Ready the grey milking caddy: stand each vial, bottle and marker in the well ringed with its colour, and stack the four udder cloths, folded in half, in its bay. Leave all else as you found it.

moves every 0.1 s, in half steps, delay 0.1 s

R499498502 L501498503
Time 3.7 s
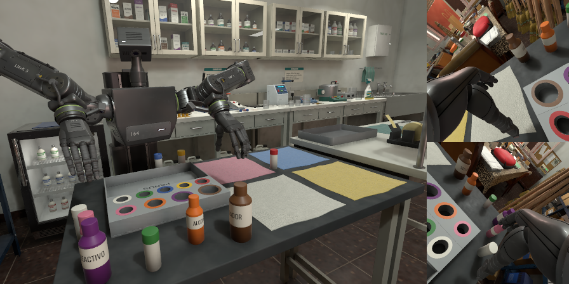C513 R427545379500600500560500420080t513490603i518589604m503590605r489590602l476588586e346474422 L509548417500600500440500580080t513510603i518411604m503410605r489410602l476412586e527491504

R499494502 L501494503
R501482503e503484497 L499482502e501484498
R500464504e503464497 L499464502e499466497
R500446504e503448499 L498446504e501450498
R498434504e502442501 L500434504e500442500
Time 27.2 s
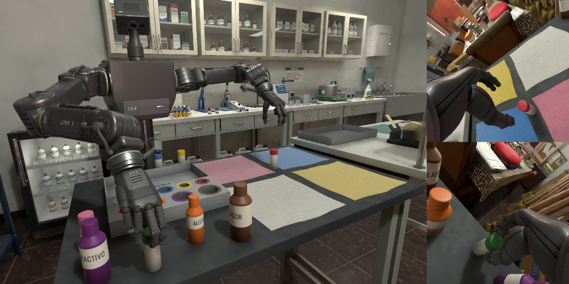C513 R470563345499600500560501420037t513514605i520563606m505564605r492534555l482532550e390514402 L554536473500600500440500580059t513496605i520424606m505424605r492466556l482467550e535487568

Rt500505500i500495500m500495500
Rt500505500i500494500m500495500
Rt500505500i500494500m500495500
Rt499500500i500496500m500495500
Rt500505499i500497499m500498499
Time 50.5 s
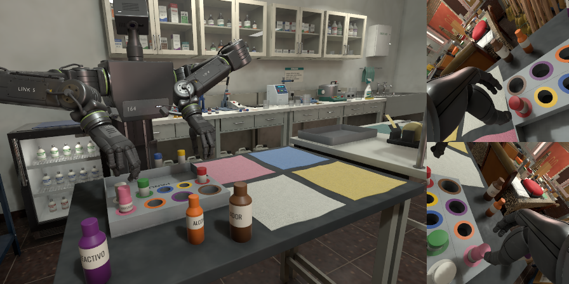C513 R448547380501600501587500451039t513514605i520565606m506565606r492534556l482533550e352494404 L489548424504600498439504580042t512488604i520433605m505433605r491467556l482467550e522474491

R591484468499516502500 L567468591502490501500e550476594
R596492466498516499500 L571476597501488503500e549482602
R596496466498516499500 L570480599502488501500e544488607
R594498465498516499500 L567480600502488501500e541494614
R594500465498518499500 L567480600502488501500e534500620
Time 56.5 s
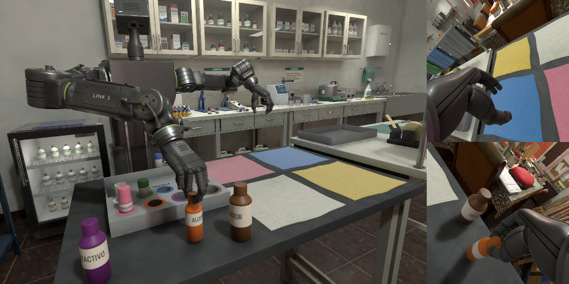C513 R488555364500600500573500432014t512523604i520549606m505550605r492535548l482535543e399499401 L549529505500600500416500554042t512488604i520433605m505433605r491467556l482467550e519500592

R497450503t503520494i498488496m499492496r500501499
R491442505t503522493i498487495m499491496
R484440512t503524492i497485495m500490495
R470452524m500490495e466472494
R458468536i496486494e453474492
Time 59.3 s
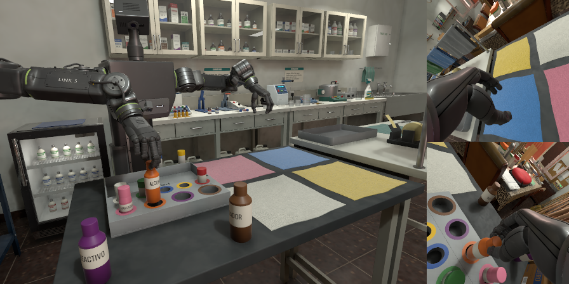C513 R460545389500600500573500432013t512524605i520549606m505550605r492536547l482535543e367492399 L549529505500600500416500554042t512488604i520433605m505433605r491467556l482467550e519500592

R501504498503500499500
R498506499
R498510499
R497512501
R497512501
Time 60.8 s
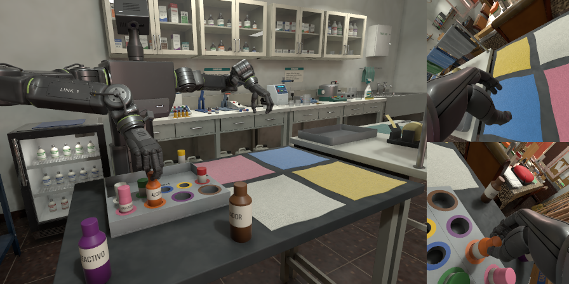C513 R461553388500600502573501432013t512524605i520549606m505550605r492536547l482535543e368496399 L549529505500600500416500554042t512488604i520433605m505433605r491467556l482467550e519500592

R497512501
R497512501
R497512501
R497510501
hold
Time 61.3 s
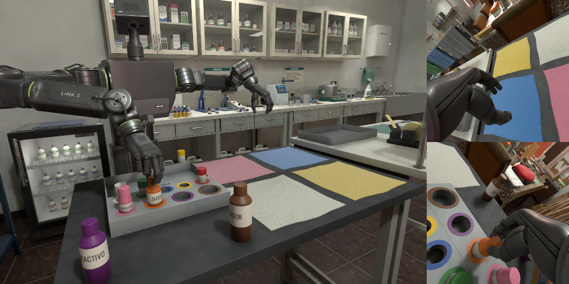C513 R460555388500600502573501432013t512524605i520549606m505550605r492536547l482535543e368497399 L549529505500600500416500554042t512488604i520433605m505433605r491467556l482467550e519500592

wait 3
R498498499
hold
hold
R497500501
Rt502515496i498491497m500494498
Rt500503500i500498500m500499500
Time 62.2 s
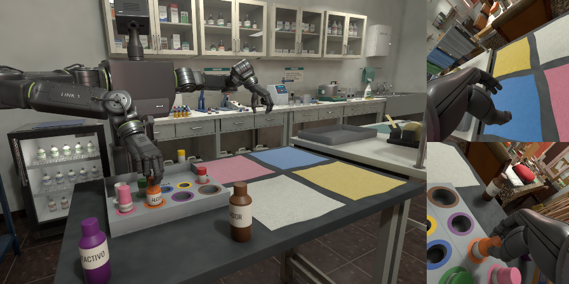C513 R460556388500600502573501432013t512524605i520549606m505550605r492536547l482535543e368497399 L549529505500600500416500554042t512488604i520433605m505433605r491467556l482467550e519500592

Rt500499500i500501500m500501500
Rt500499500i500501500m500502500
Rt500499499i499502499m500502499
Rt500498500i500503500m500503500
Rt501494499i500511499m500507500r500500501l500500501
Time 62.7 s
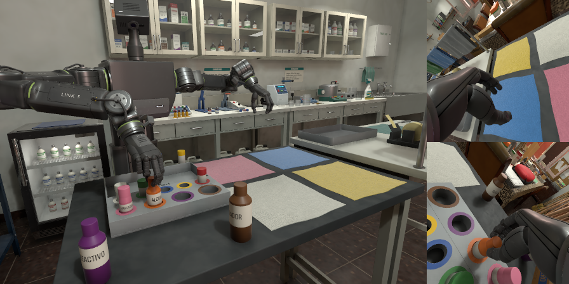C513 R460556388500600502573501432018t512521605i520551606m505552605r492536547l482535543e368497399 L549529505500600500416500554042t512488604i520433605m505433605r491467556l482467550e519500592

Rt501490499i500514499m500512500r500499503l501498503
Rt501493499i499511499r500497504l500498504
Rt500498500i500505500r500499505l500499502
Ri500501500l500500501
Rr500501503l501500501
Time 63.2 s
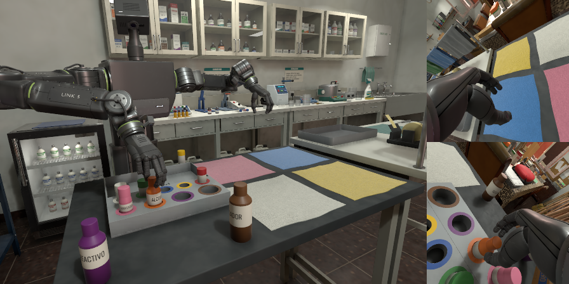C513 R460556388500600502573501432039t513513604i520565605m505565605r492534552l482533547e368497399 L549529505500600500416500554042t512488604i520433605m505433605r491467556l482467550e519500592

Rr500500502
Rl500500501
Rr500500501l500500501
Rm501500500r500500501l500500501
Rl500500501
Rl500500502
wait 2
R499496502
R499488502
R499478502
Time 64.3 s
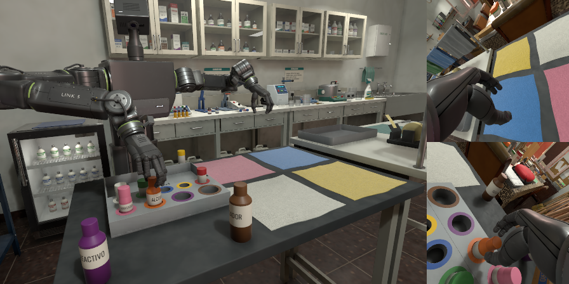C513 R460556388500600502573501432038t513514604i520565605m506565605r492534555l482533550e368497399 L549529505500600500416500554042t512488604i520433605m505433605r491467556l482467550e519500592

R498464499
R497450497
R494438489
R489438471
R480452441498500499500
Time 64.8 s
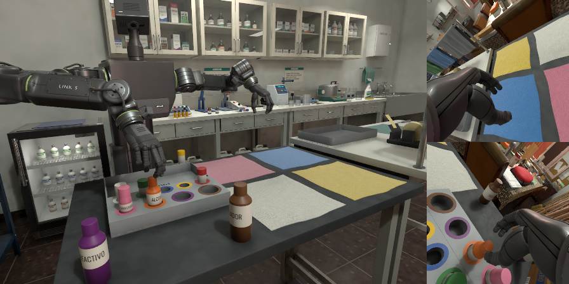C513 R460548388500600502573501432038t513514604i520565605m506565605r492534555l482533550e367494399 L549529505500600500416500554042t512488604i520433605m505433605r491467556l482467550e519500592

R474470416
R470486399e485492504 Le502500496
R468494394
R466498393
R466498393
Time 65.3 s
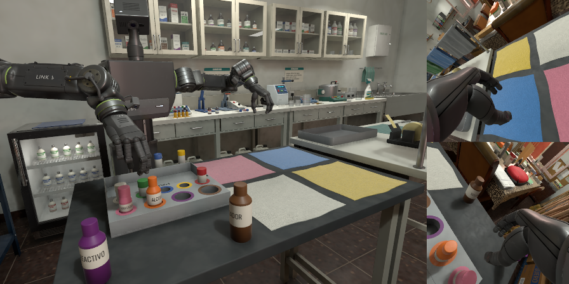C513 R456542371500600501573501432038t513514604i520565605m506565605r492534555l482533550e364492400 L549529505500600500416500554042t512488604i520433605m505433605r491467556l482467550e519500592

R466498393
R468500394
R468508394497500501500
R471518406
R478538431
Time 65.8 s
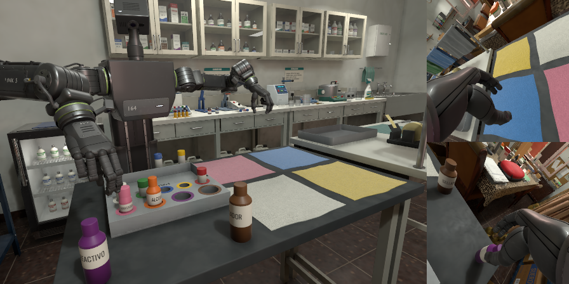C513 R449542348500600502573501432038t513514604i520565605m506565605r492534555l482533550e366493400 L549529505500600500416500554042t512488604i520433605m505433605r491467556l482467550e519500592

R486552459
R493556482e516522498
R496548494e512514499
R498536499
R499524502498500499500
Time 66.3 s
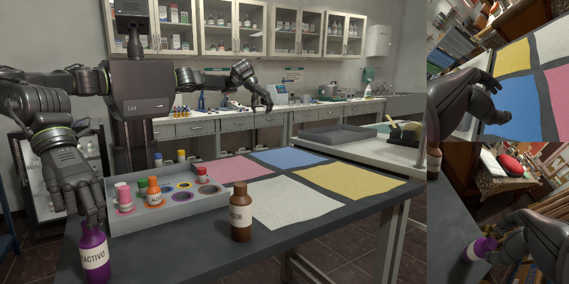C513 R447552339500600501573501432038t513514604i520565605m506565605r492534555l482533550e370497399 L549529505500600500416500554042t512488604i520433605m505433605r491467556l482467550e519500592

hold
hold
R497500501
hold
hold
Rt500501500i500499500m500499500
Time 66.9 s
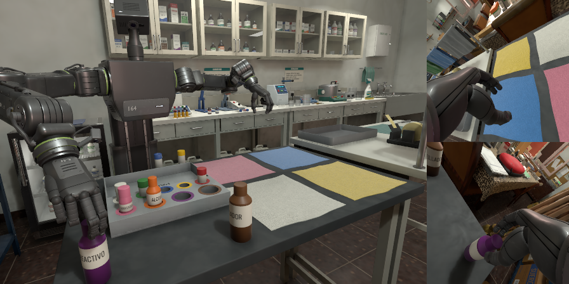C513 R447555339500600500573500432038t513514604i520565605m506565605r492534555l482533550e370498399 L549529505500600500416500554042t512488604i520433605m505433605r491467556l482467550e519500592

Rt500505500i500495500m500496500
hold
Rt500504500i500495500m500496500
Rt500504500i500495500m500496500
Ri500496500m500496500
Rt500504500i500496500m500496500
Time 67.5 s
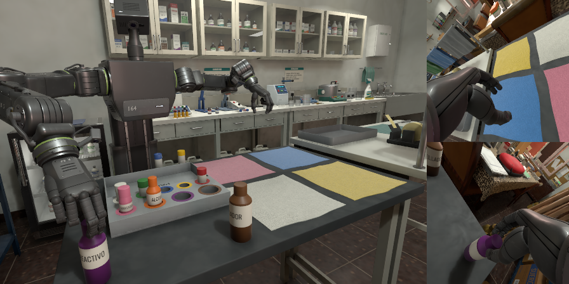C513 R447555339500600500573500432026t513520604i520558605m506559605r492534555l482533550e370498399 L549529505500600500416500554042t512488604i520433605m505433605r491467556l482467550e519500592

Rt500504500i500496500m500496500
Rt500504500i500496500m500496500
Rt500499500i499500500m500496500
Rt500501500i500499500m499500500
Rt501510498i499496499m499498499l500500499
Rt502519495i499491498m500494498r500500497l500500498
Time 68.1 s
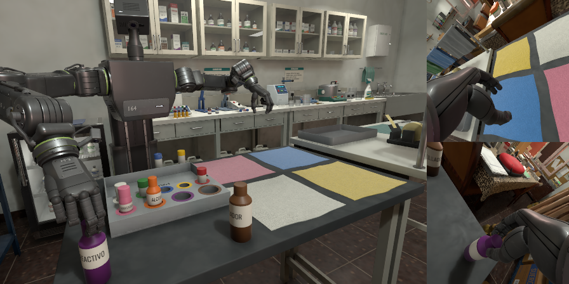C513 R447555339500600500573500432021t513520605i520555605m505554605r492534555l482533550e370498399 L549529505500600500416500554042t512488604i520433605m505433605r491467556l482467550e519500592

Rt502522492i498489496m500491496l501500498
Rl501500498
Rt502521493i498487496m499489496r500500498l501501498
Rt502521493r500500498
Rt502522492r500500498l500500498
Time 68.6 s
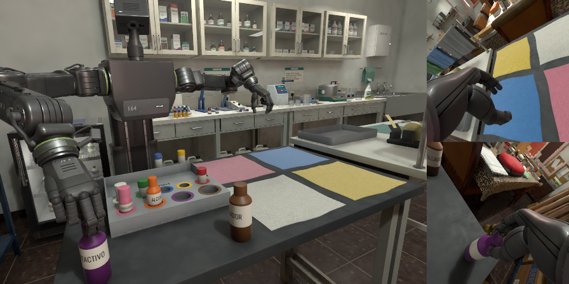C513 R447555339500600500573500432017t513524604i520554605m505554605r492534552l483533547e370498399 L549529505500600500416500554042t512488604i520433605m505433605r491467556l482467550e519500592

Rt502523492r500500498l500500498
Rr500500498
Ri498487495r500500498l500500498
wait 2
R499492502r499501499l500501499
R499484502
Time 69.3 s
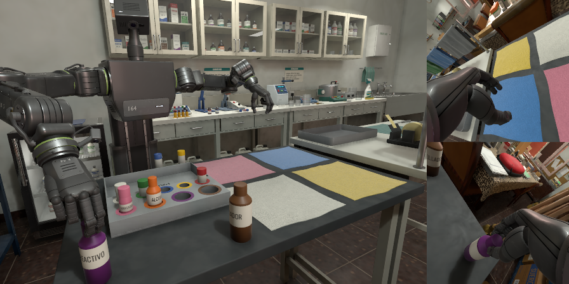C513 R447555339500600500573500432017t512523604i520554605m504553605r492534548l482534544e370498399 L549529505500600500416500554042t512488604i520433605m505433605r491467556l482467550e519500592

R499472502
R499462502
R497450503r500501499
R500442504
R510438513
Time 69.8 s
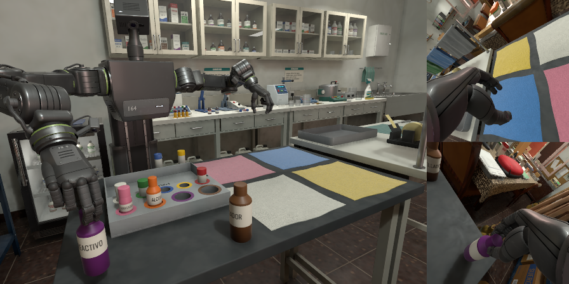C513 R447548339500600500573500432017t512524604i520554605m504553605r491535547l482535543e370496399 L549529505500600500416500554042t512488604i520433605m505433605r491467556l482467550e519500592

R523442528
R536458542
R546476553
R552490560e518486499
R556496562
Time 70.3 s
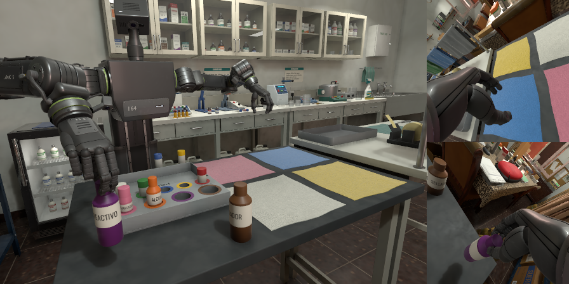C513 R453539346500600500573500432017t512524604i520554605m504553605r491536547l482535543e370492399 L549529505500600500416500554042t512488604i520433605m505433605r491467556l482467550e519500592

R555498564t501523492r500501500l500501500
R555498564
R555498564
R555498564
R555498564
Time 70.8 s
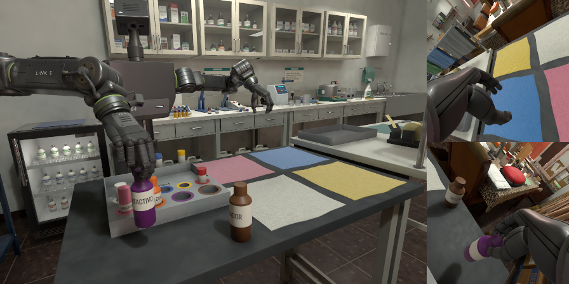C513 R465539359500600500573500432017t512524604i520553605m504553605r492536547l482535543e375491398 L549529505500600500416500554042t512488604i520433605m505433605r491467556l482467550e519501592

R555498564e539492500
R556498562
R555498564
R552498565
R547498567
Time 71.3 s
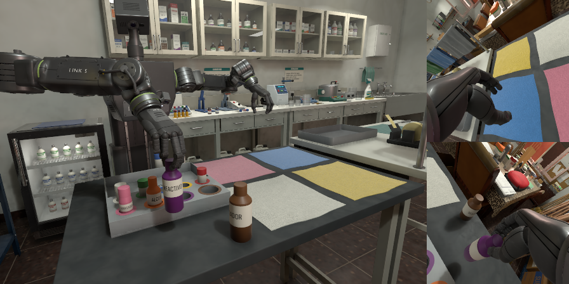C513 R477539372500600500573500432017t511524604i520553605m504553605r492536547l482536543e384490398 L549529505500600500416500554042t512488604i520433605m505433605r491467556l482467550e519500592

R533498574m500489495
R516498577
R493498580e502488501
R477498577
R466498566
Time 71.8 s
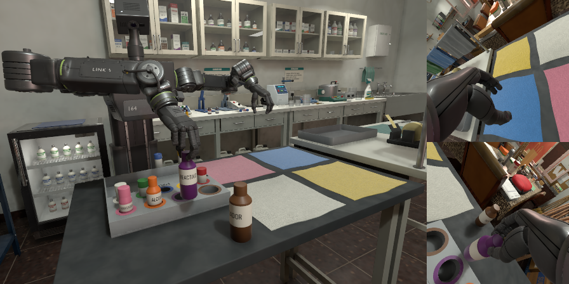C513 R482539387500600500573499432017t511523604i520553605m504553605r492536547l482536543e389489399 L549529505500600500416500554042t512488604i520433605m505433605r491467556l482467550e519500592

R467502555
R471510540
R481518529
R489520515
R492516508
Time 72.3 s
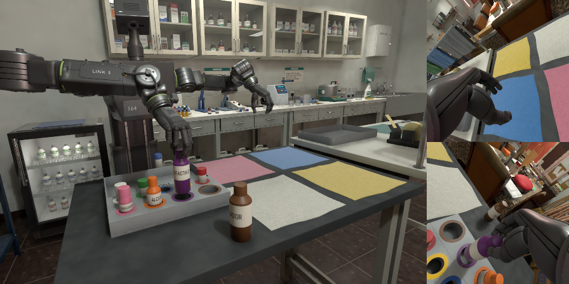C513 R477541397501600500573499432017t511523604i520553605m504553605r492536547l482536543e385489399 L549529505500600500416500554042t512488604i520433605m505433605r491467556l482467550e519500592

R495510502
hold
R497500501
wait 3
R498500499
R498502499
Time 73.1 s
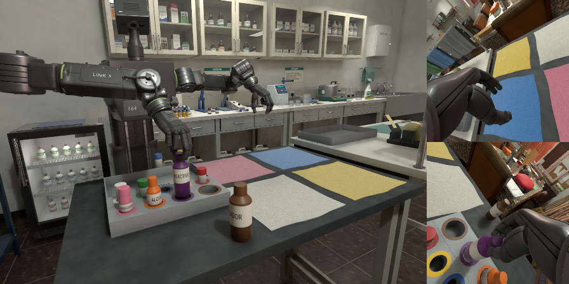C513 R477543397500600500573500432017t511523604i520553605m504553605r492536547l482536543e385490398 L549529505500600500416500554042t512488604i520433605m505433605r491467556l482467550e519500592

R496504498
R496504498
R496506498
R498508499
R497510501
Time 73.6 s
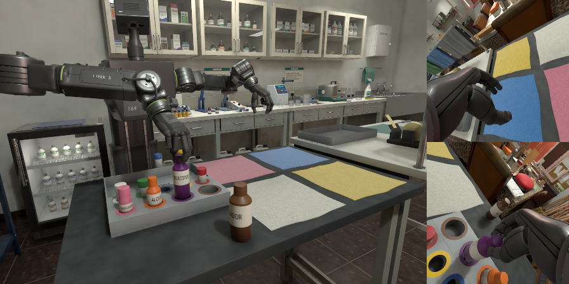C513 R477545397500600500573500432017t511523604i520553605m504553605r492536547l482536543e385491398 L549529505500600500416500554042t512488604i520433605m505433605r491467556l482467550e519500592

R497512501
R497512501
R497510501
R497510501
R497512501
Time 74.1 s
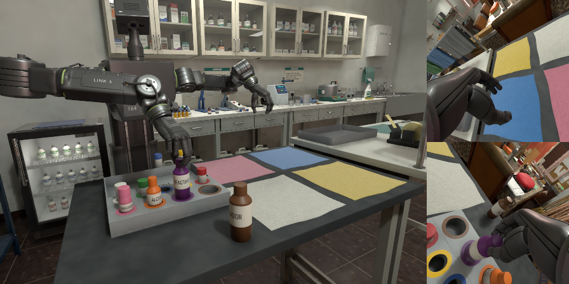C513 R477547397500600500573500432017t511523604i520553605m504553605r492536547l482536543e385492398 L549529505500600500416500554042t512488604i520433605m505433605r491467556l482467550e519500592

R497512501
R497512501
R497510501
R497510501
R497510501
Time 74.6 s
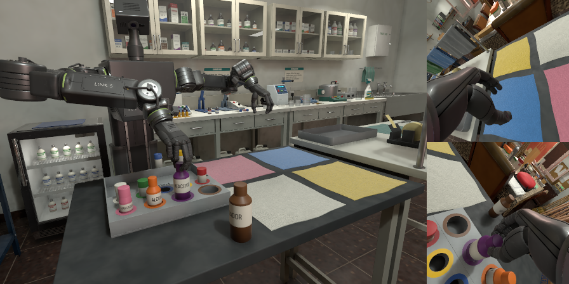C513 R477550397500600500573500432017t511523604i520553605m504553605r492536547l482536543e385494398 L549529505500600500416500554042t512488604i520433605m505433605r491467556l482467550e519500592

R497512501
R498512499t503523492
R498512499
R497510501
R497508501
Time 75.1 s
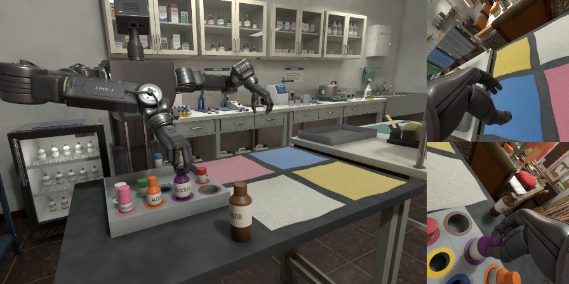C513 R477553397500600500573500432017t512523604i520553605m504553605r492536547l482536543e385495398 L549529505500600500416500554042t512488604i520433605m505433605r491467556l482467550e519500592

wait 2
Rt502518494i499490497m500492496
Rt501506499i500497499m500497499
Rt500499500i500501500m500501500
Rt500499500i500502500
Rt500499500i499502500m500502500
Rt500498500i500502500m500503500
Rt500495500i500505500m500506500r500499501l500499501
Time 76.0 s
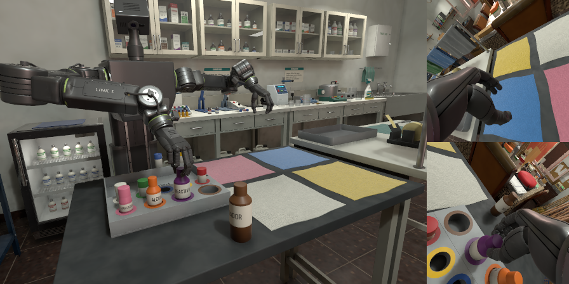C513 R477554397500600500573500432021t512521605i520555605m504555605r492536547l482536543e385496398 L549529505500600500416500554042t512488604i520433605m505433605r491467556l482467550e519500592

Rt500491499i500509500m500510500r500500503l500500502
Rt501493500i500508500m501508500r500499504l500499503
Rt501496500l501498505
Ri500502500r500497504
Rr500499504l500500502
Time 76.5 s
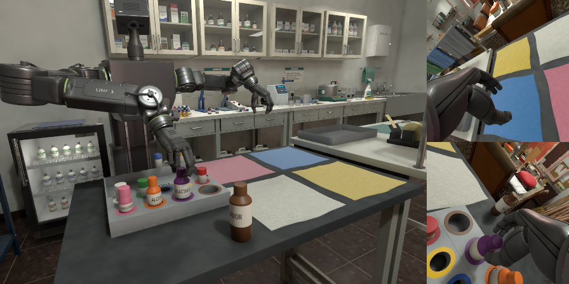C513 R477554397500600500573500432039t512512604i520565605m505565605r492535551l482534546e385496398 L549529505500600500416500554042t512488604i520433605m505433605r491467556l482467550e519500592

Rt500501500r500499503l500500502
hold
Rr500500501
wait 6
R497492501e504488500
R497482501
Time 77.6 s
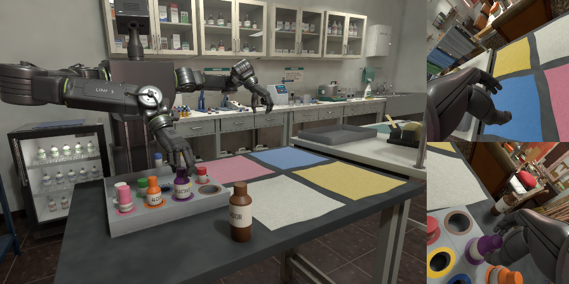C513 R477554397500600500573500432039t513513604i520565605m505565605r492534555l482533550e385496398 L549529505500600500416500554042t512488604i520433605m505433605r491467556l482467550e519500592

R497466501
R498454499
R502442495
R512438488
R533448471
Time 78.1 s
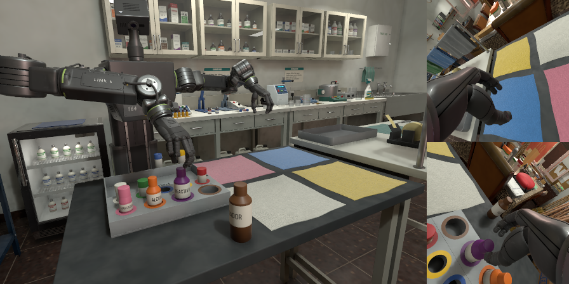C513 R477546396500600500573500432039t513513604i520565605m505565605r492534555l482533550e385492398 L549529505500600500416500554042t512488604i520433605m505433605r491467556l482467550e519501592

R551464453
R565480441
R572490436e571498512
R576496433
R576498433
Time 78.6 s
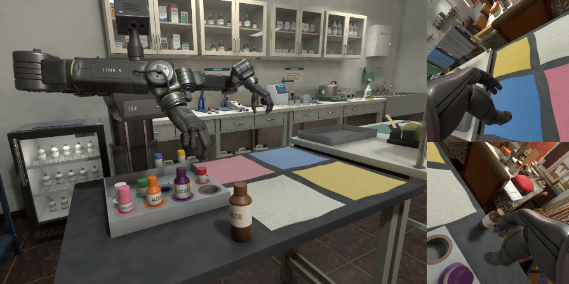C513 R489540386500600501573501432039t513513604i520565605m505565605r492534555l482533550e394489400 L549529505500600500416500554042t512488604i520433605m505433605r491467556l482467550e519501592

R574498432
R575500430
R574506432496502498500
R570516435
R554532452
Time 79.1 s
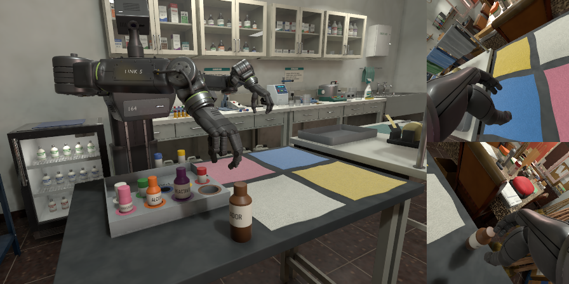C513 R506540371499600501573501432039t513513604i520565605m505565605r492534555l482533550e413492405 L549529505500600500416500554042t512488604i520433605m505433605r491467556l482467550e519501592

R533546469
R515552485
R503550493
R498540499
R496528500
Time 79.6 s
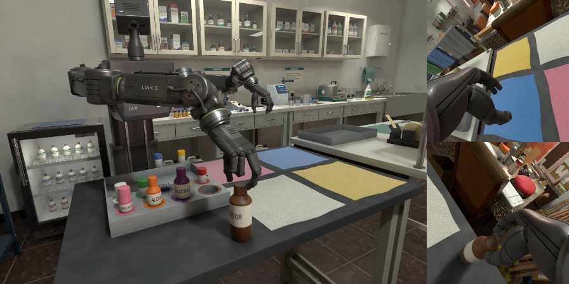C513 R512549366500600500573500432039t513513604i520565605m505565605r492534555l482533550e426499414 L549529505500600500416500554042t512488604i520433605m505433605r491467556l482467550e519501592

R497514501
hold
hold
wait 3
R495500502
hold
